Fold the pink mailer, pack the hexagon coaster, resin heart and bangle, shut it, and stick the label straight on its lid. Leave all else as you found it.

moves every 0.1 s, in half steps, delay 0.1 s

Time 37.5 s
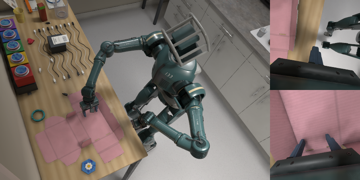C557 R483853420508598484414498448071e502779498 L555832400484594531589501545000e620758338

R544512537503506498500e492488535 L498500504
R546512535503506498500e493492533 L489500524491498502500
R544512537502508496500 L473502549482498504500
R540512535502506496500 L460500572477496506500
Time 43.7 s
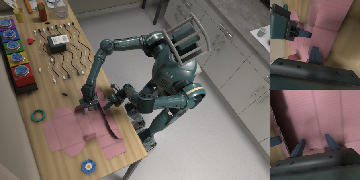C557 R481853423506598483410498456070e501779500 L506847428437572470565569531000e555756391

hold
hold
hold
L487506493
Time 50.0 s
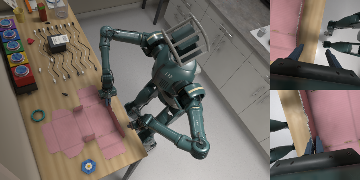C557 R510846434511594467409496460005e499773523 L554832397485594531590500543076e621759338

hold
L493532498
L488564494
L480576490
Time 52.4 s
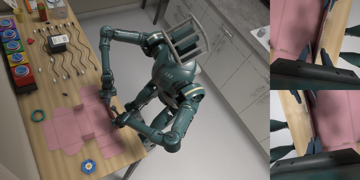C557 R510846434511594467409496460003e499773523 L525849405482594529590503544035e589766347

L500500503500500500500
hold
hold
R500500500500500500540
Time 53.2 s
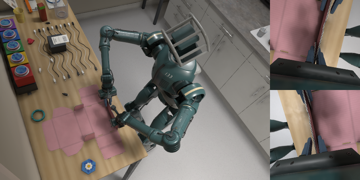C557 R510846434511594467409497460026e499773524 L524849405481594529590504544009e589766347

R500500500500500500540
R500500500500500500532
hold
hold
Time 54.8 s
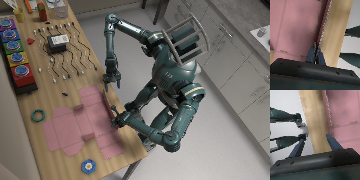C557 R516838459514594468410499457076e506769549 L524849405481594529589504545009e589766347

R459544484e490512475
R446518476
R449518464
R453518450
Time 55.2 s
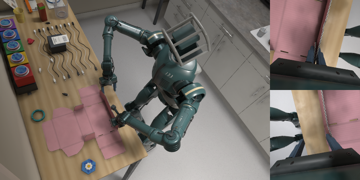C557 R509845457513594468410498457074e505771546 L524848406482594529589504545009e588765347

R473514437
R494500434
R510496439500500500500
R520498451
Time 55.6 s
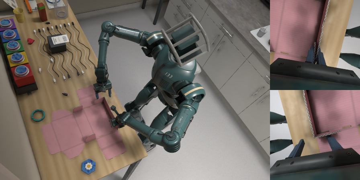C557 R503847445514594469410500457076e501774534 L524849405481594529589504545009e589766347

R516500472
hold
hold
hold
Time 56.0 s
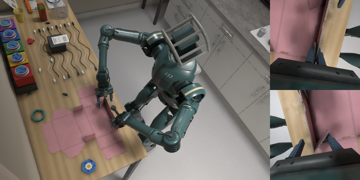C557 R506847438515594469410500457076e500774527 L524849405481594529589504545009e589766347

R502500493498500501460
R503500485500500503460e497490487
R507500479498500504460
R507500479498502504460
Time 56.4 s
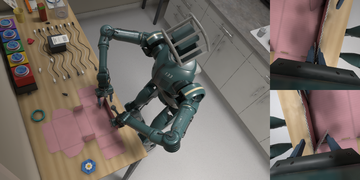C557 R506847437514594469410499457065e500773526 L524849405481594529589504545009e589766347

R505500483498502501460
R501500489498500501460
R501500494498500501462
R502500499
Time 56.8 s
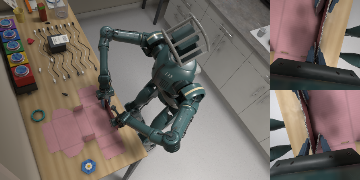C557 R507847433512594467409497458029e499773523 L524849405481594529589504545009e589766347

hold
hold
hold
L502500503500502500531
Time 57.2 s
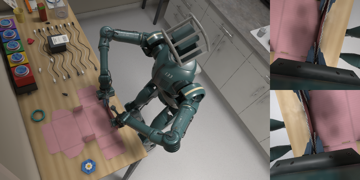C557 R507847433511594467409496458010e499773523 L524849405481594529589504546009e589766347

hold
L501500502
hold
hold
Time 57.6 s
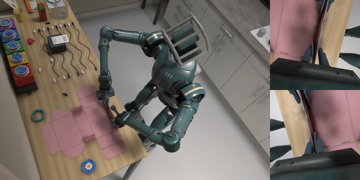C557 R507847433511594467409496458009e499773523 L524849405481594529589504545028e589766347

hold
L500500497
L496492485500500497500
L493480475503498495500
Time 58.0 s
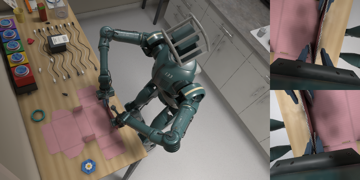C557 R507847433511594467409496458009e499773523 L524849405481594529589504545040e589766347

L493460475502494493500
L495442481498494494500
L486430478492512496500
L471428469484534500500
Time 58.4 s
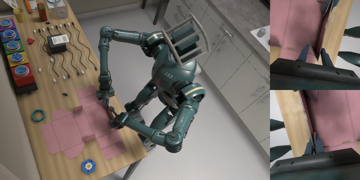C557 R507847433511594467409496458009e499773523 L523841400485594529588500548040e591763346

L451444454478560504500
L441462447475580507500
L436476444475590507500e444496536
L433482443477592506500e445496540
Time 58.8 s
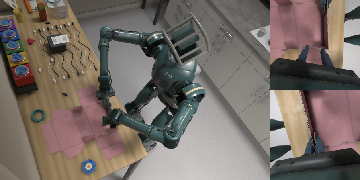C557 R507847433511594467409496458009e499773523 L513828391492598520599506509040e585759350

L430498446481594505500
L429516452484592502500
L433530456489586499500
L436536461490578497500
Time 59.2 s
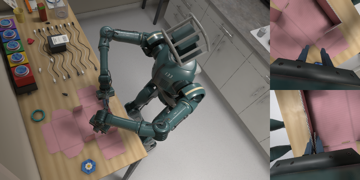C557 R507847433511594467409496458009e499773523 L498828380499600509582506443040e572762360

L451544470493560498500
L467554480494540499500
L481558489496522501500
L491556495
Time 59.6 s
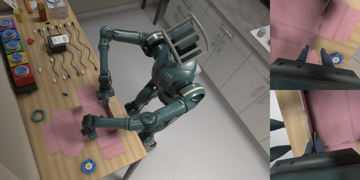C557 R507847433511594467409496458009e499773522 L488837374504600504549501413040e560771375

L498538497498502501500
hold
hold
hold
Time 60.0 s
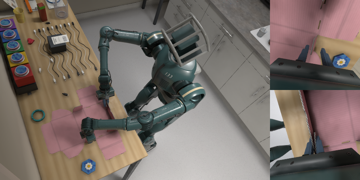C557 R507847433511594467409496458009e499773523 L487845374504600503545500411040e558776377

L500500500500500500492
hold
L500500500500500500492
L500500500500500500492
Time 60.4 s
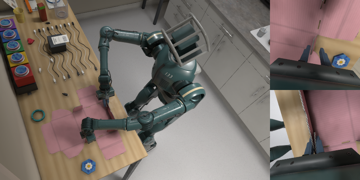C557 R507847433511594467409496458009e499773523 L487845373504600502545500411032e559776377

hold
L500500500500500500492
hold
L500500500500500500493
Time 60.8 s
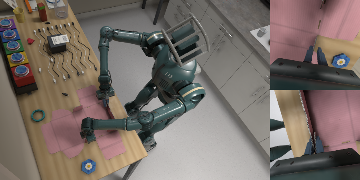C557 R507847433511594467409496458009e499773523 L487845373504600502545500411016e559776377

hold
L500500500500500500497
hold
L498500501500500500497
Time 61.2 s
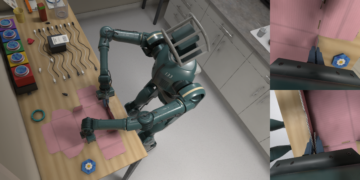C557 R507847433511594467409496458009e499773523 L487845373504600502545500411003e559776377

hold
hold
L501498502
L505496503
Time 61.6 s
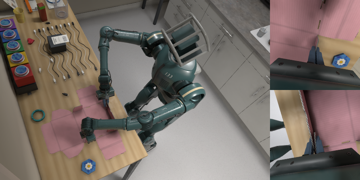C557 R507847433511594467409496458009e499773523 L487845374504600502545500411002e558776378

L512492506
L521488511
L529486518
L535490526
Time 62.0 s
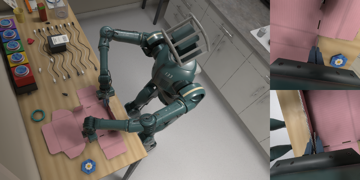C557 R508847434512594468410497457009e499773523 L489843374502600500546499411002e561774373

L539494533
L543498535
L542504534
L539512533504504502500e523486474
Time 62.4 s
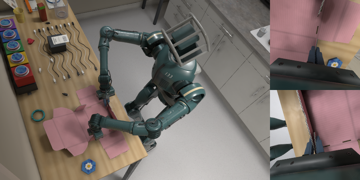C557 R508847434514594469410499457009e499773523 L497841377502600499547499412003e567770364

L535516531499504511500e528484471
L532524528489504524500
L529530523484504535500
L525536519482504539500
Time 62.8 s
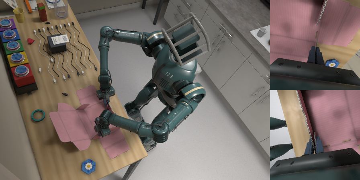C557 R508847434513594469410498457009e499773523 L502841380485598490547498412003e574764358

L521542517484504538500
L515546513483506534500
L511546511487506528500
R495500494498500501500 L509540508490504523500
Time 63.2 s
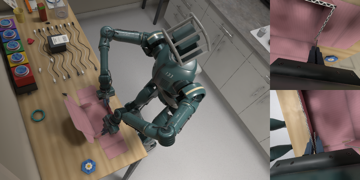C557 R508847434512594468409497458009e499773523 L506844383457587477546499411003e581762352

L507532505492502516500
L501526502496502508500
hold
R498500497
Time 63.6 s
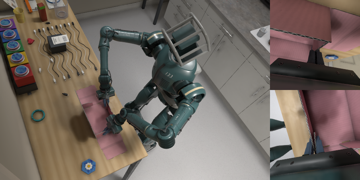C557 R507847433511594467409497458009e499773523 L507847384446579472546500411002e582766351

hold
R498500497500500500540
R498500497500500500540
R499500498500500500540
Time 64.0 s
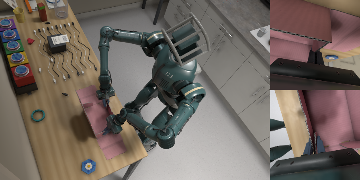C557 R507847433511594467409496458018e499773522 L507847384446579472546500411002e582766351

R498502501500498500540 L499516498
R498502501500500500540
R499502498502500499540
R499502498502500499540
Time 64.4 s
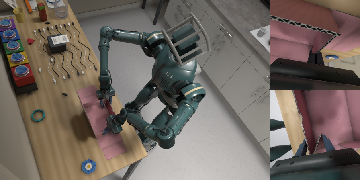C557 R507847433511594467409496458054e499773522 L507847384446579472546500411002e582766351

hold
hold
hold
hold
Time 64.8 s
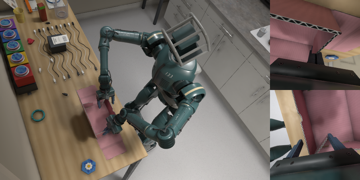C557 R507847433511594468409497458089e499773522 L507847384446579472546500411002e582766351

hold
R494500499499498498500
R478494502500496497500
R466484502505494496500
R468466502509496498500
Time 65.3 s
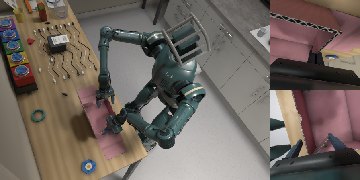C557 R505846433513594468410497457089e499773523 L507847384446579472546500411002e582766351

R473446501514496505500
R467426503524498511500
R458426505534500517500
R444460503535500518500
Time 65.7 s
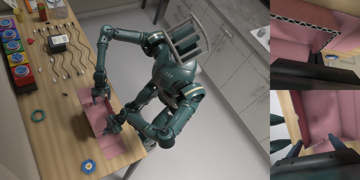C557 R499835434511597479411500454089e499766519 L507847384446579472546500411002e582766351

R441502503531500517500
R463526501517500509500
R486532498
R493530498
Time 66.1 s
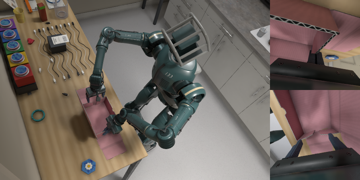C557 R489832435500600500411500455089e501761508 L507847384446579472545500411002e582766351

R492524496
R489518493
R488512491
R491512495
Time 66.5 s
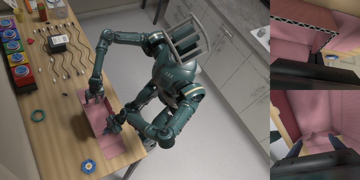C557 R488836435500600500411500455089e500764507 L507847384446579472545500411002e582766351

hold
hold
R496510501502500499466 L499514498502500496540
L499514498502500496540
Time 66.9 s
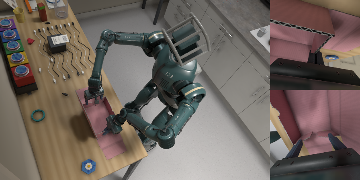C557 R487836434500600499411499454088e500764506 L507847384446579472545500411002e582766351

L498510497503502498540
R501508502 L500502500502502499536
hold
hold
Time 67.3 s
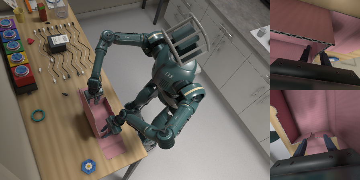C557 R486837434499600500411499454054e500764506 L507849384447581474545500411037e582767351

L499500498
hold
L500490500
R501508502 L503458500500498500500
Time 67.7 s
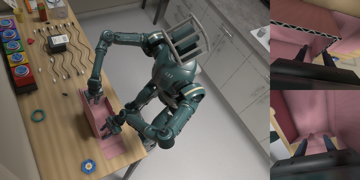C557 R486837434499600500411499454054e501764506 L507849384447581474545500411050e582767351

R501512502 L507430499503490500500
R501516502 L518422491517470502500
R501518502 L530434479530446502500
L535460470540426502500
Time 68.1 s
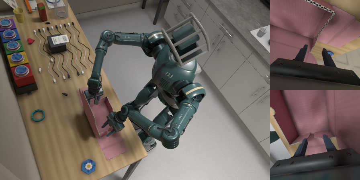C557 R486837434499600499411499455053e500765505 L510835383450582472558508419050e586761349

L538482468545414503500e535498483
Re501502494 L540490466547410504500
L540488466547410504500
L540488466547410504500
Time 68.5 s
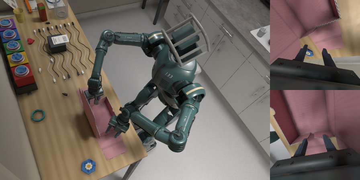C557 R486837434499600499411499455053e501764505 L519829376466591475593528476050e594760345

L538492468545410503500
L534498463540408502500
L530508454533404500500
L525518447528402496500e522510493
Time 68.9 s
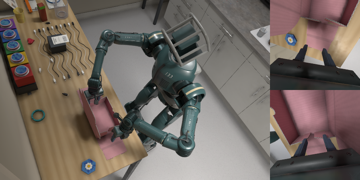C557 R486837434499600499411499455053e501764505 L527828368479597486583526549050e604763341

L524526443522402493500e512510496
L523528441521400491500e512512496
L521530443521400491500e512516496
L521538443518402491500e508518497
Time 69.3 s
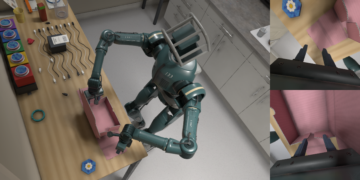C557 R486837434499600499411499455053e501764505 L532833355492599492527509596050e608765339

L519552450515408493500e503520498
L512570463509426495500
L507578477504446499500
L503568488500466500500
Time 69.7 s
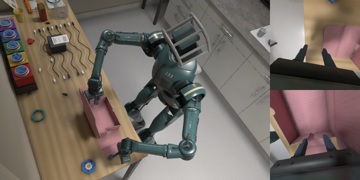C557 R486837434499600499411499455053e501764505 L536846346500600500467500594050e609770339

L501548492500480500500
L498534497
L499526498500498500500
hold
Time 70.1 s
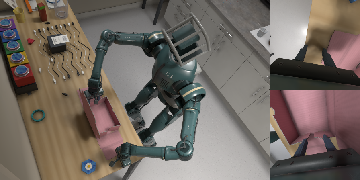C557 R486837434499600499411499455053e501763505 L536855344499600500454499589050e608775339

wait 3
L499504498
L497504500
hold
hold
R502518503500500497509 L500504503
R501516504 L501502507
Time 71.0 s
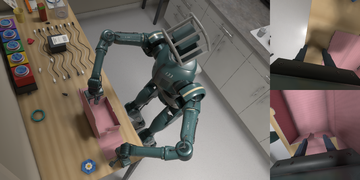C557 R486837434499600499411499455053e501764505 L537856344500600500454500589050e607775339

L499502511
R501520507 L496504511
L495504509
R502520509 L495502507
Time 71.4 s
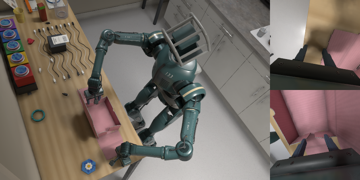C557 R486837434499600498411498455061e501763506 L537856346499600500454500589051e607775339

L495496507
R500520510 L495486507
L495474507
R500520510 L495472504
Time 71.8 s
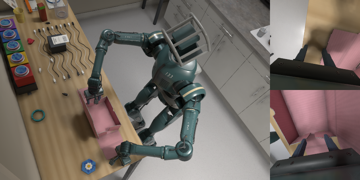C557 R486837434499600498411498455061e500763506 L537855347500600500454500589049e607775339

L499484496
R502520509 L505500486
L503520488
L498532497
